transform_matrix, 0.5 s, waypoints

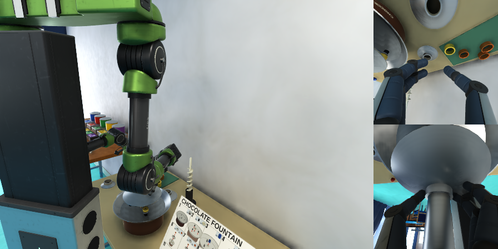R 320 -99 209, -34 40 -85, -66 -75 -8, 58, tips 0 -27 148, 12 59 146, -12 38 148. L 524 27 231, 18 -41 -89, 94 34 3, 30, tips 0 24 145, 12 -23 147, -12 -23 146. Base. Camera -553 -490 810, 94 19 -28, 20 -98 2
right matrix: 0.667 -0.661 -0.344 0.320 -0.534 -0.746 0.399 -0.099 -0.520 -0.083 -0.850 0.209; gripper: 0.058; thumb: 0.000 -0.027 0.148; index: 0.012 0.059 0.146; middle: -0.012 0.038 0.148
left matrix: -0.289 0.941 0.176 0.524 0.847 0.336 -0.411 0.027 -0.446 0.030 -0.895 0.231; gripper: 0.030; thumb: 0.000 0.024 0.145; index: 0.012 -0.023 0.147; middle: -0.012 -0.023 0.146
base: 0.000 0.000 0.000

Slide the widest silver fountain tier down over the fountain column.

right matrix: 0.666 -0.663 -0.342 0.320 -0.533 -0.744 0.403 -0.098 -0.521 -0.086 -0.849 0.210; gripper: 0.070; thumb: 0.000 -0.036 0.147; index: 0.012 0.066 0.146; middle: -0.012 0.046 0.148
left matrix: -0.459 0.840 0.288 0.585 0.743 0.541 -0.394 0.078 -0.487 0.033 -0.873 0.195; gripper: 0.065; thumb: 0.000 0.041 0.145; index: 0.012 -0.041 0.147; middle: -0.012 -0.040 0.146
